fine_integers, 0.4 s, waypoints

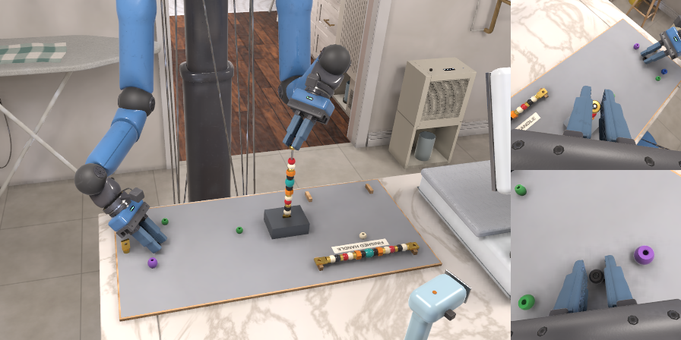R 518 -242 27, 35 61 -71, 87 -50 0, 25. L 510 93 273, 44 -56 -70, -79 -61 0, 15. Base. Camera 1511 -282 921, -79 23 -57, 25 97 3
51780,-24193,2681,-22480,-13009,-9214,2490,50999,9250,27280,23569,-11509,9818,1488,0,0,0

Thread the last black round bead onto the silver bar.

51742,-24171,2727,-22489,-13013,-9215,1157,50948,9306,24670,23576,-11499,9825,2988,1,-14,-1
